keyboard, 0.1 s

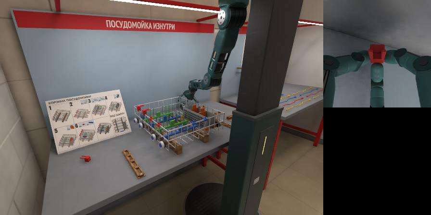R 152 450 1333, -62 73 28, -68 -34 -65, 12, tips 0 -18 152, 16 9 152, -5 3 147. Base. Camera 505, -1 34 94, 100 4 0

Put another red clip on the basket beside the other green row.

> a12 r14 s10 q2 x12
